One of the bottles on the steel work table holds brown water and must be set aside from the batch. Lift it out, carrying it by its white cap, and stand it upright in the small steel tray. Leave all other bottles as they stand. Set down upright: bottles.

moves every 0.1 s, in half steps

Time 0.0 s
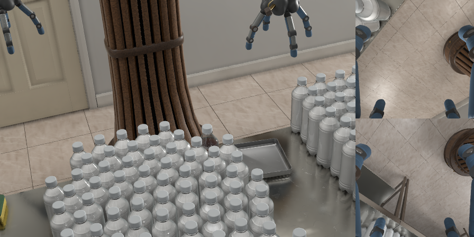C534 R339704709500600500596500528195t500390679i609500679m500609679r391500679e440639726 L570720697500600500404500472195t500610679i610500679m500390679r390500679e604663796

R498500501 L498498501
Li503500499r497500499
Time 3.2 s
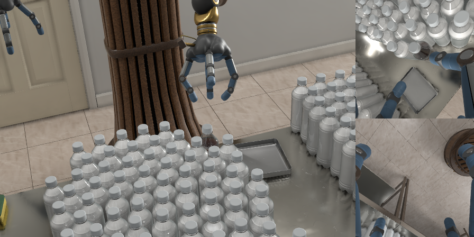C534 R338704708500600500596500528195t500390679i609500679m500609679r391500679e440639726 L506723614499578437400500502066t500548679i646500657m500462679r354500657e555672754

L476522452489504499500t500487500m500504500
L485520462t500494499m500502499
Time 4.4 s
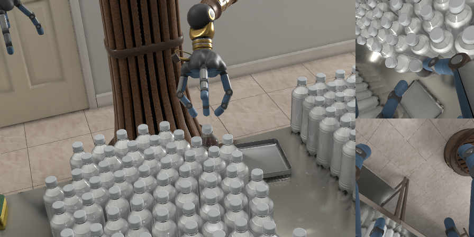C534 R338705708500600500596500528195t500390679i609500679m500609679r391500679e440639726 L502728605498575434400500503047t500534679i645500658m500467679r354500657e542676749

hold
hold
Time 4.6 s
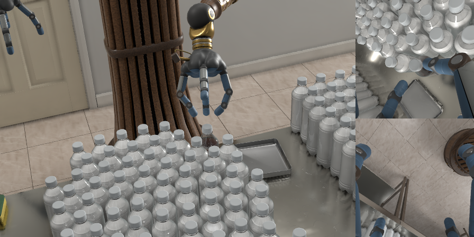C534 R338705708500600500596500528195t500390679i609500679m500609679r391500679e440639726 L502728605498575434400500503047t500534679i644500659m500467679r354500657e542676749

L502496506i502500498
hold
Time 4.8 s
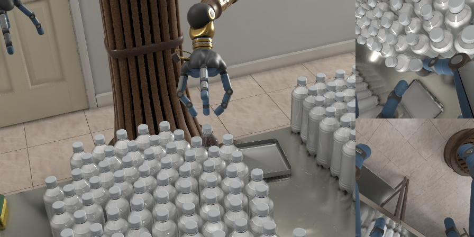C534 R338705708500600500596500528195t500390679i609500679m500609679r391500679e440639726 L503728605498575434400500503047t500534679i644500659m500467679r354500657e543676750

L503498503
L500508497
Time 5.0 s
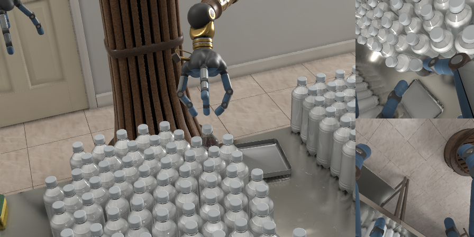C534 R338705708500600500596500528195t500390679i609500679m500609679r391500679e440639726 L503728605498575434400500503047t500534679i644500659m500467679r354500657e542676750

L501518492
L504528486
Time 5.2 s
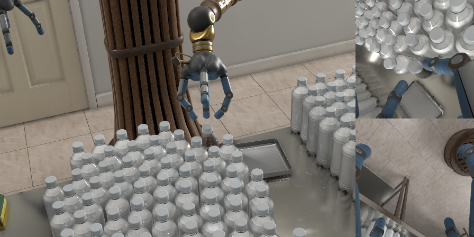C534 R338705708500600500596500528195t500390679i609500679m500609679r391500679e440639726 L502730604498575434400500503047t500534679i644500660m500467679r354500657e540677749

L505530482
L501526483
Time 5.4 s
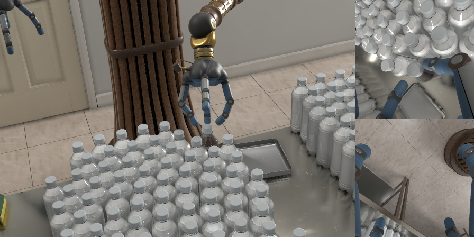C534 R338705708500600500596500528195t500390679i609500679m500609679r391500679e440639726 L503734600498575434400500503047t500534679i644500660m500467679r354500657e536679748

L502520487i503500497
L502514493
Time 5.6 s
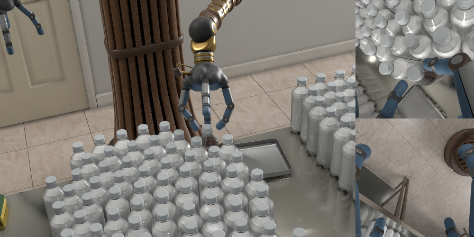C534 R338705708500600500596500528195t500390679i609500679m500609679r391500679e440639726 L503737598498575434400500503047t500534679i644500660m500467679r354500657e532680747

L500510497
L501504502
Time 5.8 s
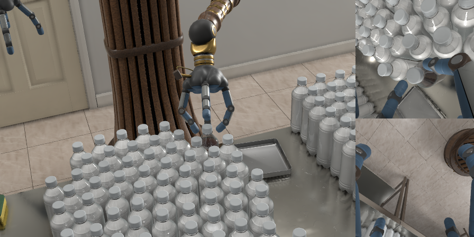C534 R338705708500600500596500528195t500390679i609500679m500609679r391500679e441639726 L503738598498575434400500503047t500534679i644500660m500467679r354500657e529681747

hold
L502496506498500501500
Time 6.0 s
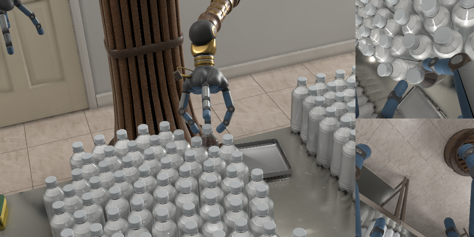C534 R338705708500600500596500528195t500390679i609500679m500609679r391500679e441639726 L503738597498575434400500503047t500534679i644500660m500467679r354500657e529681747

hold
Lt500498500i502500498m500502500
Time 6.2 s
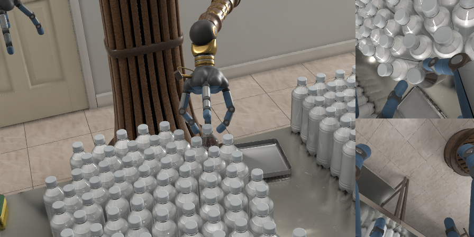C534 R338705708500600500596500528195t500390679i609500679m500609679r391500679e440639726 L503738597498575434400500503047t500534679i644500660m500467679r354500657e529681747

Lt500495500m500504500
hold
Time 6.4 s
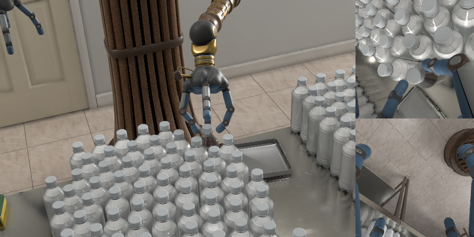C534 R338705708500600500596500528195t500390679i609500679m500609679r391500679e440639726 L503738597498575434400500503042t500531679i643500661m500469679r354500657e529681747

Lt500495500i503500497m500504500
Lt500495500m500504500
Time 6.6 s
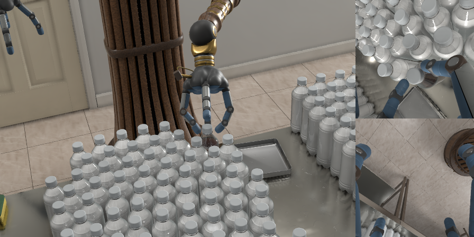C534 R338705708500600500596500528195t500390679i609500679m500609679r391500679e440639726 L503738597498575434400500503037t500528679i642500661m500471679r354500657e529681747

L501496507m500504500
Lt500495500m500505500
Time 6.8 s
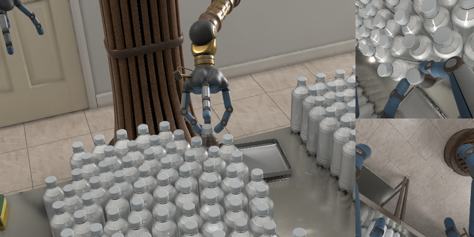C534 R338705708500600500596500528195t500390679i609500679m500609679r391500679e440639726 L503738597498575434400500503032t500525679i642500661m500473679r354500657e529681747

Lt500495500m500505500
Lt500500499m500505500
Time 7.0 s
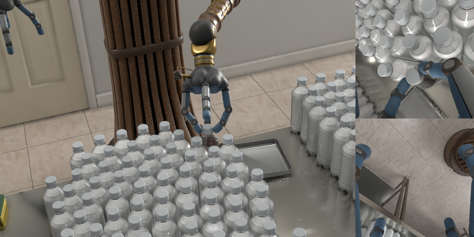C534 R338705708500600500596500528195t500390679i609500679m500609679r391500679e440639726 L503738597498575434400500503028t500523679i642500661m500476679r354500657e529681747

Lt500502500m500505500
Lt500495498i503500497m500505497r501500501
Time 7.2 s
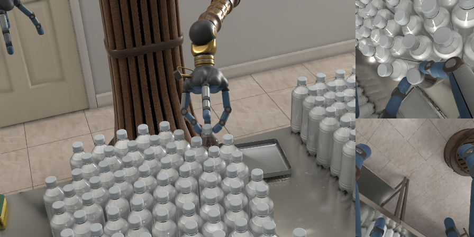C534 R338705708500600500596500528195t500390679i609500679m500609679r391500679e440639726 L503738597498575434400500503028t500525679i642500661m500478679r354500657e529681747

Lt500488495i500500499m500512493r506500505
Lt500482491i496500503m500519488r507500506
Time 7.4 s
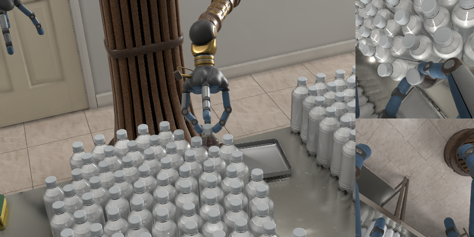C534 R338705708500600500596500528195t500390679i609500679m500609679r391500679e440639726 L503738597498575434400500503025t500522679i640500663m500478678r357500660e529681747

Lt500483491i494500505m500522487r508500506
Li494500504r508500506
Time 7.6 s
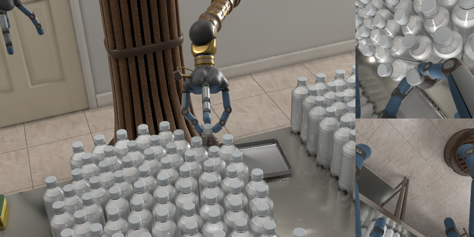C534 R338705708500600500596500528195t500390679i609500679m500609679r391500679e440639726 L503738597498575434400500503024t500522678i635500667m500478678r360500663e529681747

L501492507t500485492i496500503r508500506
L502484509i496500502r508500505
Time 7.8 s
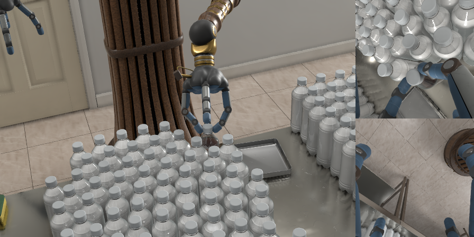C534 R338705708500600500596500528195t500390679i609500679m500609679r391500679e440639726 L503738597498575434400500503024t500521678i632500669m499478678r366500667e529681747

L504470510i495500503r508500505
L506458513r508500505e504476499
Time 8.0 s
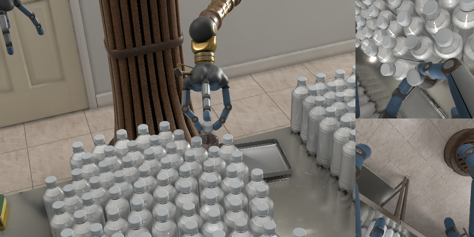C534 R338705708500600500596500528195t500390679i609500679m500609679r391500679e440639726 L503735598498575434400500503024t500521678i629500671m498478678r371500670e531680747

L517452520i494500504m503522488r508500505
L532452525i494500503m503521488r509500505
